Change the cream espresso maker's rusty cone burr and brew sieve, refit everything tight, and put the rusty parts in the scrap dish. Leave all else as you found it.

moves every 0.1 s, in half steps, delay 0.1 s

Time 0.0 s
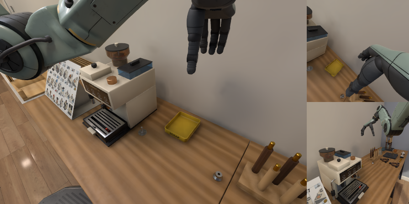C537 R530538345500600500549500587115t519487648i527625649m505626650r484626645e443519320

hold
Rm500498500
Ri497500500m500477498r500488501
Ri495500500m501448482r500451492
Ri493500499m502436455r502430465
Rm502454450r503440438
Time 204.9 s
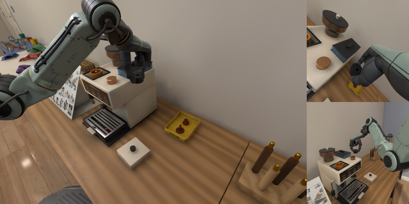C537 R482564381502600504547495588028t519524649i519587650m508554576r487552568e401554333

R419442498498506501500
R413454508498506501500
R409470522500506503500
R409488535500506503500
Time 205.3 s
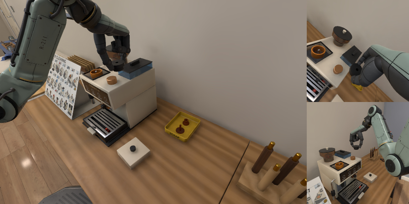C537 R465551380503600504552495585028t519524649i519587650m508554576r487552568e394557333

R413504553500506503500
R420516563500506503500
R432528571501506502500
R441536573501504502500
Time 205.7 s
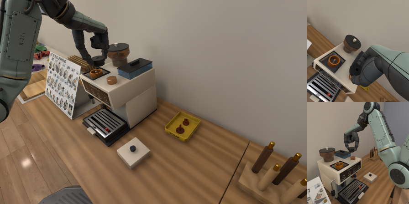C537 R446551390502600503556496583028t519524649i519587650m508554576r487552568e382559334

R455540570501502502500
R466542565501502502500
R478540548500502500500
R488532529
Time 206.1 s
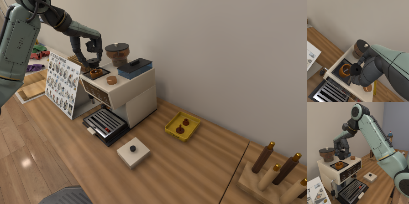C537 R435559405501600503559497581028t519524649i519587650m508554576r487552568e373561333

R498518513
R500506503503500500500
hold
hold
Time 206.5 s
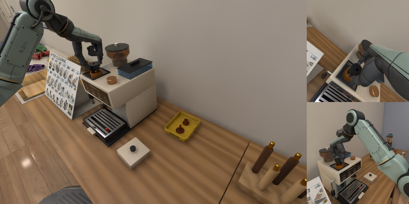C537 R433564409502600503559497581028t519524649i519587650m508554576r487552568e371561332

R503512500
R503526500
R503532500
R500528500
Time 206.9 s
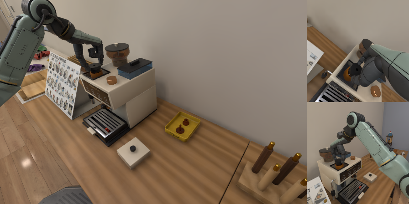C537 R433567409502600503559496581028t519524649i519587650m508554576r487552568e370561330

R500516500
hold
hold
R500502500t501515497i502485497
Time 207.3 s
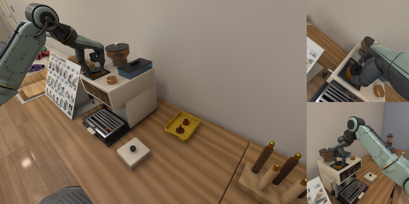C537 R433570409502600503559496581028t519524649i519587650m508554576r487552568e368561328

Rt500505499i501495499
Rt500499500i500501500
R500498500
R500484500t500499500i500501500
R502466499
R506452492t500497500i500502500
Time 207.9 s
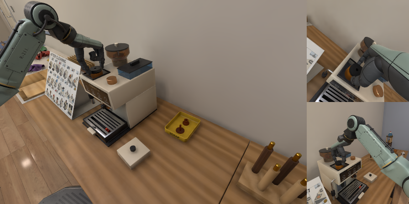C537 R433568409502600503559496581031t519522649i519590650m508554576r487552568e369561329

R513450478t500494500i500507500m500499504r500499503
R528456455t501491500i500509500m500498508r500499506
R542466435498502501500t501494500m500498509r500499506
R552480419m500499508r500499506
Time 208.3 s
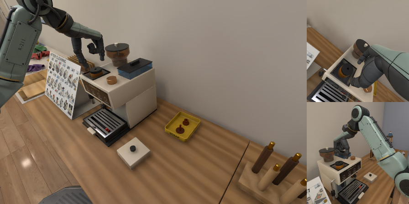C537 R437559404502600504559496581039t519516649i519596650m508553580r487551571e374561333

R557496412m500500506r500499505
R557514410499502498500r500498505
R556526411
R554536415
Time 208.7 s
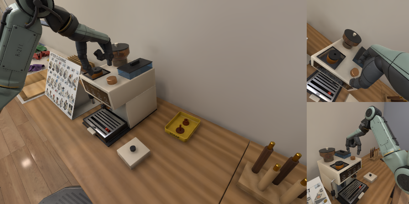C537 R449558385502600504560496580043t519513649i519599650m508552589r487549578e376560330

R554546418498502501500
R549558422498504501500
R547566426499504498500
R542574433
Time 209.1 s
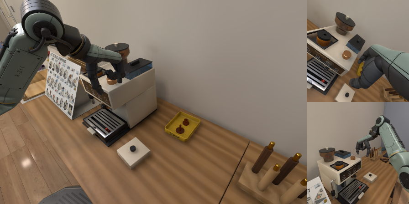C537 R461568367501600504561496579043t519513649i519599650m508552589r487548579e376561327

R536580441
R533588449499502498500
R529596457
R523600465499502498500
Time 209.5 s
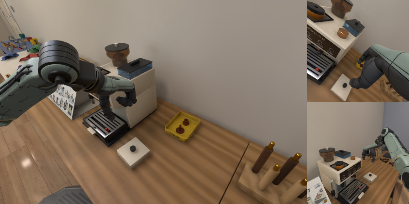C537 R469585353501600504562496578043t519513649i519599650m508552589r487548579e374561325

R518602472
R513604481497502500500
R507598489
R503578495497502497500
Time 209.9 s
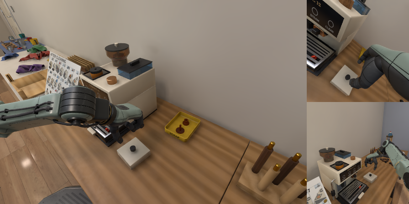C537 R474610347501600504563497577043t519513649i519599650m508552589r487548579e373561325

R502554499
R498528501
R498508501
R498500501500500500500
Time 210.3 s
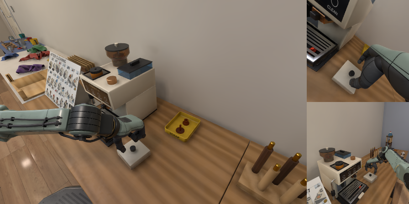C537 R474620346502600503564496577043t519513649i519599650m508552589r487548579e372561325

hold
R501504502t500502500i500498500
R503520500500506500500t500506500i500495500
R504536499500510500500
R502538499500508500500t500505500i500495500
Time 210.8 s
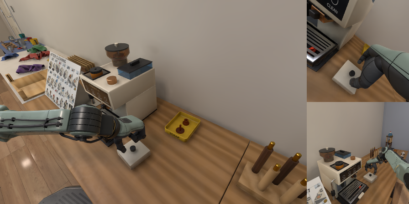C537 R474622346502600503565496576040t519515649i519597650m508552589r487548579e372561325

R500530500t500504500i500495500
R498516501t500504500i500495500
R500504500i500494500
R500500500t500503500i500494500
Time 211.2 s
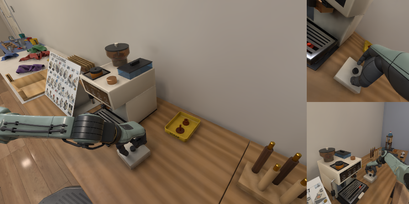C537 R475629346502600503568496573031t519521649i519591650m508552589r487548579e372561325

R500502500t500504500i500494500
Rt500504500i500494500
Rt500504500i501494500
Rt500504500i501494500
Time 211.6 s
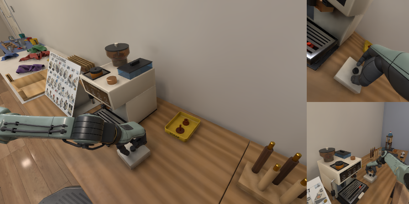C537 R475629346502600503568496573025t519524649i520585650m508552589r487548579e372561325

Rt500504500i501494500
Rt500504500i500494500
Rt500504500i500494500
R500502500t500504500i501494500
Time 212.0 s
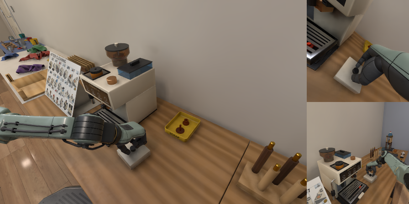C537 R475629346502600503568496573016t520530649i521577650m508552589r487548579e372561325

Rt500505500i501494500
Rt500505500i500498500
Rt500505499i501494498
Rt501513496i502486495m500500497r500501497
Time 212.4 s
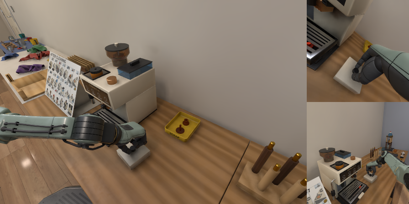C537 R475629346502600503568496573010t520533649i521573651m508552589r487548579e372561325

R500502500t502521493i504478491m500500496r500500496
Rt502523493i504477491
Rt502523493i504477491m500500496r500500497
Rm500500496r500500497
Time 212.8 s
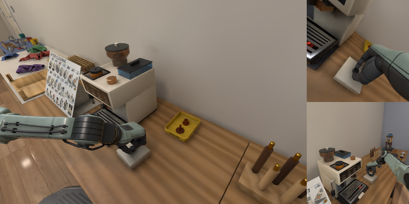C537 R475629346502600503568496573008t520534648i522570650m508552585r487548576e372561325

R500502500m500500496r500500497
Rm500500496r500501497
Rm500500496r500501497
hold
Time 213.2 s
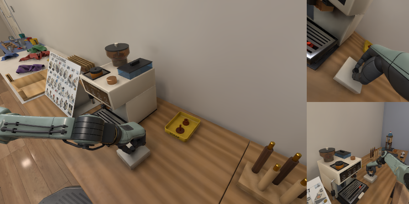C537 R475629346502600503568496573008t519534648i522570650m508553581r487549572e372561325

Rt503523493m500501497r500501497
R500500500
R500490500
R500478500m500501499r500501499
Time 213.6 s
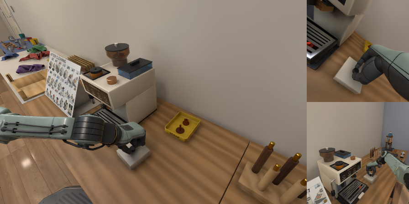C537 R475629346502600503568496573009t519534648i522571650m508554577r487550568e372561325

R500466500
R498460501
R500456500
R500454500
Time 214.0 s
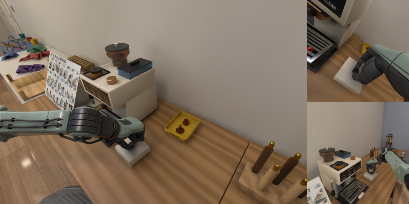C537 R474623346502600503568496573009t519534648i522570650m508554576r487551568e371561325

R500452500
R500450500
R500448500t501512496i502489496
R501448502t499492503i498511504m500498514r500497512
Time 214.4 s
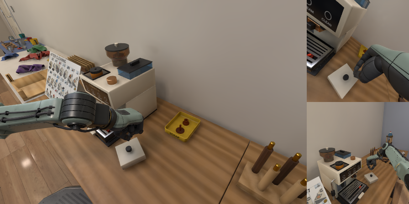C537 R474611346502600503568496573000t520545646i524559646m508554576r487551568e371561325

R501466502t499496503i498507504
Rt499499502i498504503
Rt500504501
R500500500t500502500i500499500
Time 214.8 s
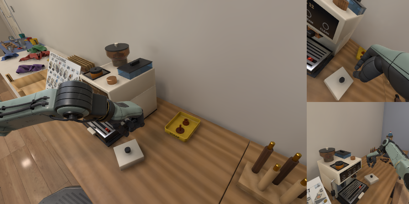C537 R475605346502600503568496573000t519541648i522566650m508552589r487548579e372561325

R496510498500504500500t500497500i499508500
R490524498500510500500t500493500i499512500
R487534498500518500500t500490500i498514500
R486538496499524498500t500489500i498512500
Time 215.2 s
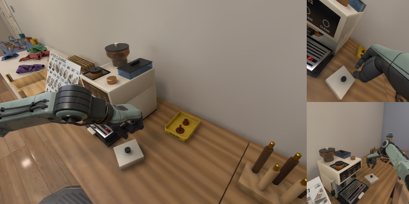C537 R474607346502600503570496571002t519540649i521571650m508552590r487548580e369561325

R485540497499524498500t500489500i498511500
R486540496500524500500t500490500i499510500
R488536495500520500500
R489530496499514498500
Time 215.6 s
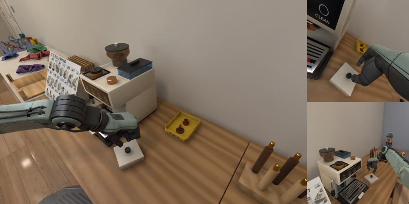C537 R471616345502600502582497557022t519527649i520585650m508552590r487548580e361561326

R493518498499508498500
hold
hold
hold
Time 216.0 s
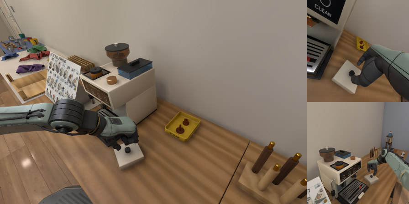C537 R469620344503600502586497551027t519524649i519589650m508552590r487548580e358561326

R502520499t500503500i500496500
R502540499t500506500i500493500
R502540499
R502532499t500504500i501493500
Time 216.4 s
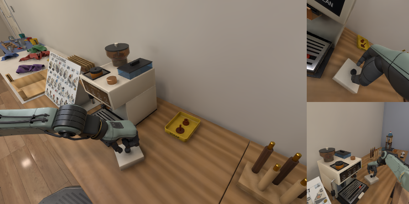C537 R469626344503600502586497551021t519528649i520584650m508552590r487548580e359561326

R500518500t500504500i501493500
Ri501493500
R500500500t500504500i501493500
Rt500504500i501493500
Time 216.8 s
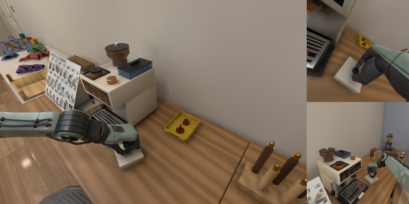C537 R469629344503600502586497551013t519532649i521576651m508552590r487548580e359561326

Rt500504500i501493500
Rt500504499i500495498
R498502501t501513496i502487495m500500497r500500497
Rt502522493i503480492m500499496r500500496
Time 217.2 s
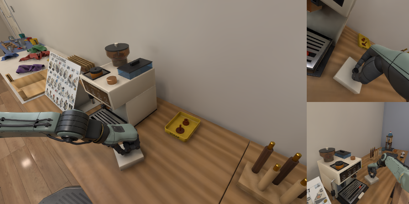C537 R470629344503600502586497551010t519533649i521572651m508552590r487548580e359561326

Rt503523493i504478492
Rt503523493i504477491m500500496r500500497
Rm500500496r500500497
R500502500m500500496r500500497
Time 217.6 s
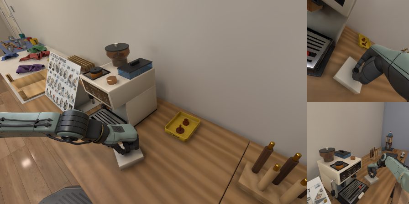C537 R469629344503600502586497551008t519535648i521571650m508552585r487548575e359561326

Rm500500496r500501497
Rm500500496r500501497
hold
Rm500500497r500501497
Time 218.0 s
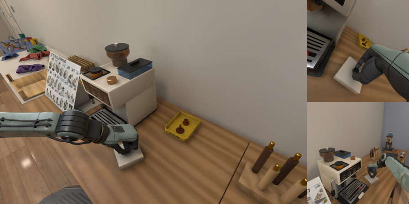C537 R469629344503600502586497551008t519535648i521571650m508552580r487549571e359561326

R500500500
R500490500m500501498r500501498
R500478500
R500466500m500502498r500502499
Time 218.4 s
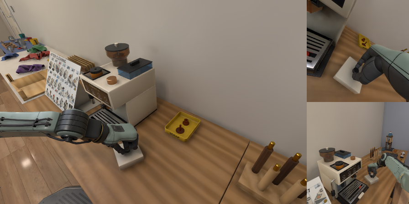C537 R469628344503600502586497551008t519535648i521571650m508553577r487550568e359561326

R500460500
R500456500
R500454500
R502452499
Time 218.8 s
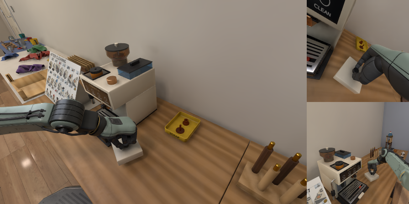C537 R469619344503600502586496551009t519535648i521571650m508554575r487552567e358561326

R502448499
R500446500
R500446500
R501444502
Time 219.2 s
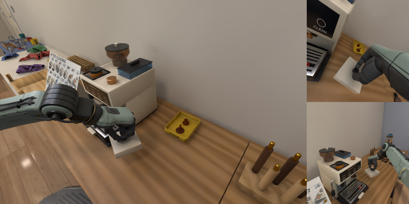C537 R469608344503600502586496551009t519535648i521571650m508554575r487552567e358561326

R500442500
R500440500
R500438500
R500436500
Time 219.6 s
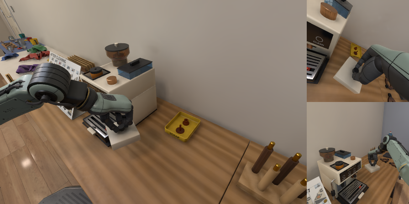C537 R469595344503600502586496551009t519535648i521571650m508554575r487552567e361561325

R500436500
R501434502
R501434502
R500434500
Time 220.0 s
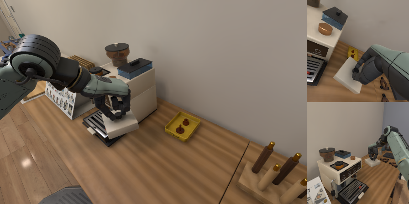C537 R469582344503600502586496551009t519535648i521571650m508554575r487552567e366561325

R502430499
R500430500
R498432501
R495446512
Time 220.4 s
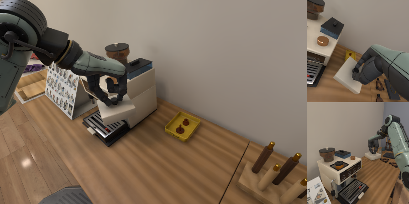C537 R469565344503600502586496551009t519535648i521571650m508554575r487552567e374561325

R486460527500496500500
R473472549500492500500
R463478568501490502500
R455486583501488502500
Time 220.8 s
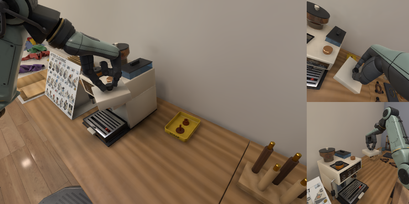C537 R465556352503600502584496554009t519535648i521571650m508554575r487552567e379560326

R453490590500484500500
R451494591500480500500
R449496591501480502500
R450500592501480502500
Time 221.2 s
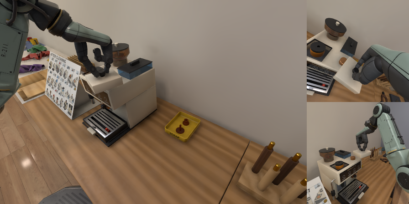C537 R454554372503600501576497565009t519535648i521571650m508554575r487552567e377560329

R451502591503480500500
R450502592503480500500
R450502592501482502500
R453504590501484502500
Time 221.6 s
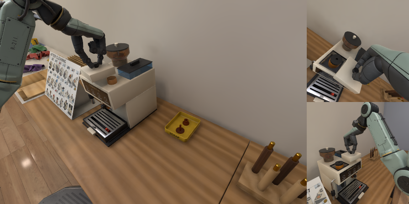C537 R443555392503600502566497575009t519535648i521571650m508554575r487552567e375560332

R458506583503488500500
R466504565503492500500
R477502543
R488500523501498502500
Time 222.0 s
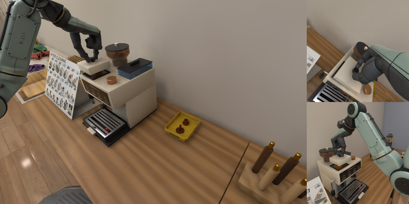C537 R434556408502600502560497580009t519535648i521571650m508554575r487552567e376560336

hold
hold
hold
R500520497502498499500
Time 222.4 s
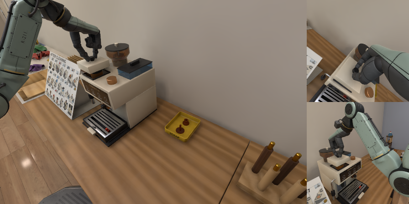C537 R433556410502600502560497580009t519535648i521571650m508554575r487552567e376560337

R500538497
R500538497
R502530499
R500518500
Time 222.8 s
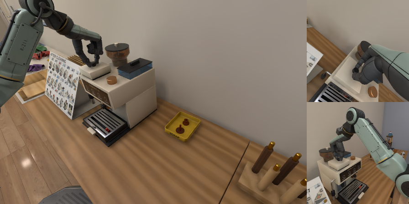C537 R434563409502600503559496581009t519535648i521571650m508554575r487552567e373561333

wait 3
R500504500t502512497i502489496
Rt499500500i500499500
Rt500499500i500501500
R500498500
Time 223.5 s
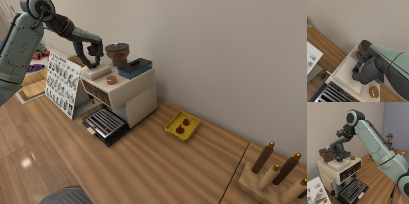C537 R434564410502600503559496581011t519534648i521573650m508554575r487552567e371561332

R500478500t500499500i500500499
R502452499i500501500
R514432488500502500500t500496500i499505500m500500501r500500501
R529424475498506501500t500492500i498511500m500500502r500498505
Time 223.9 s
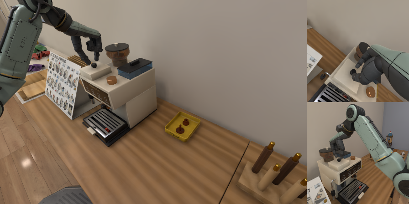C537 R434559409503600503559496581012t519532649i521573650m508554575r487552567e374560334

R551442454498510501500t500490500i498513500m500499505r500499506
R569466439498512501500t500489500i499513500m500499507r500499506
R577480430500514500500t501489500i500511500m500500507r500499506
R577482430500514500500t500489500i500511500m499500507r500498505
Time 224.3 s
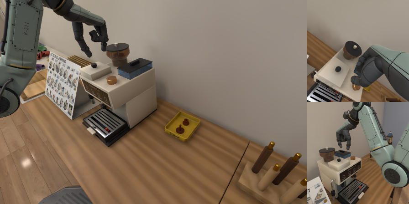C537 R446546399502600503565496576031t519521649i519589650m508553582r487551574e385558340

R574482432498514501500t500489500i500511500m499499506r500498504
R569484439497514500500t500489500i500511500m500499505
R554488452499512498500i500508500
R535492467499508498500t500497500r500500501
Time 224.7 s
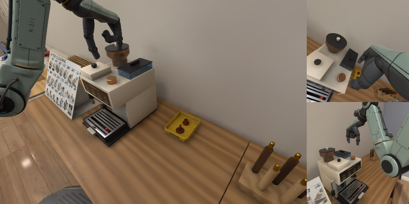C537 R462543384502600503573497569052t519507649i519603650m508553589r487548579e395556339

R515494484
R505498496t500501500
hold
hold
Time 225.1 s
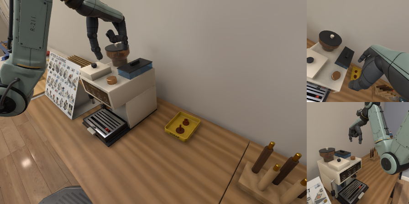C537 R465542381502600502574497567054t519506649i519605650m508553590r487548580e398555338

hold
hold
hold
hold
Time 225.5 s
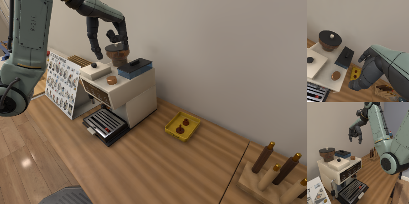C537 R465542381503600502574497567054t519506649i519605650m508553590r487548580e398555338

hold
hold
hold
